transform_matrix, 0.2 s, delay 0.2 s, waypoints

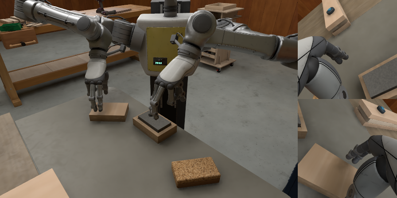R 442 -249 59, 0 0 -100, 100 -4 0, 102, tips 9 -8 134, 26 110 135, 7 110 136, -11 43 72. L 568 -6 120, 0 0 -100, -76 65 1, 104, tips 9 10 133, 26 -112 135, 7 -113 135, -11 -43 71. Camera 1089 -10 455, -85 -9 -52, -8 100 -3
right matrix: 0.041 0.999 0.001 0.442 0.999 -0.041 0.004 -0.249 0.004 0.000 -1.000 0.059; gripper: 0.102; thumb: 0.009 -0.008 0.134; index: 0.026 0.110 0.135; middle: 0.007 0.110 0.136; ring: -0.011 0.043 0.072
left matrix: -0.654 -0.757 -0.003 0.568 -0.757 0.654 0.005 -0.006 -0.002 0.005 -1.000 0.120; gripper: 0.104; thumb: 0.009 0.010 0.133; index: 0.026 -0.112 0.135; middle: 0.007 -0.113 0.135; ring: -0.011 -0.043 0.071

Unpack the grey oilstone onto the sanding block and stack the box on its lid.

right matrix: 0.014 1.000 -0.001 0.458 1.000 -0.014 0.000 -0.226 0.000 -0.001 -1.000 0.055
left matrix: -0.653 -0.757 -0.002 0.569 -0.757 0.653 -0.003 -0.005 0.003 -0.001 -1.000 0.120; index: 0.025 -0.112 0.135
